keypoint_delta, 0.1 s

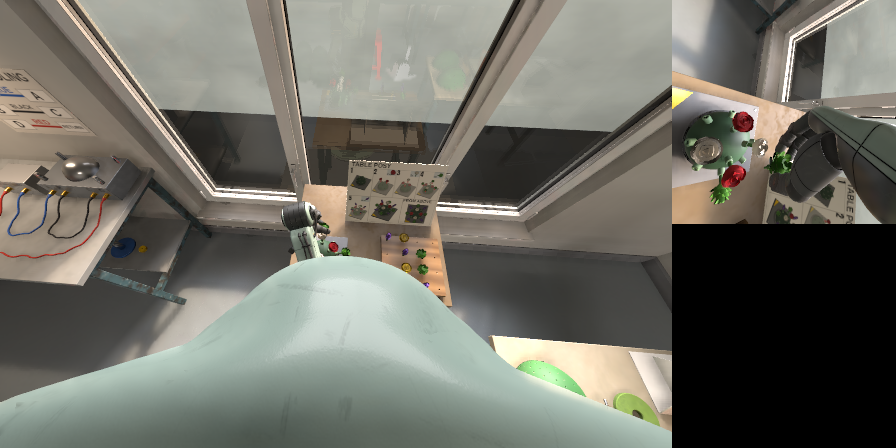R -53 744 405, 58 81 10, -61 35 71, 32, tips 19 29 148, 31 79 150, 7 80 149, -14 51 67. Base. Camera 943, 0 87 49, 100 0 0

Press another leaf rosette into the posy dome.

R444503505507488509527484486t504533489i497481494m501485494r500500500
